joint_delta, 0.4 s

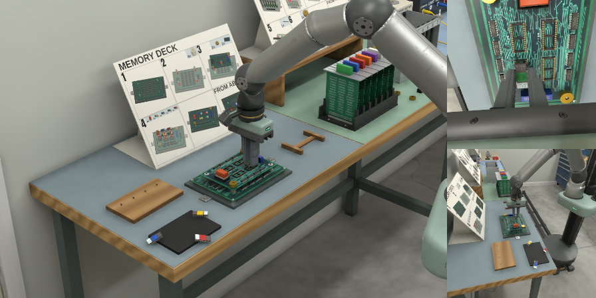R joints -14 42 -20 92 18 48 -84, 606 -3 59, 0 0 -100, 95 -33 0, 14. Torso joints 506. Base. Camera -7 1537 1004, 36 -80 -48, -92 -40 -2

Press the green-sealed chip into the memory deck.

R501503501499501497501486 B500500500
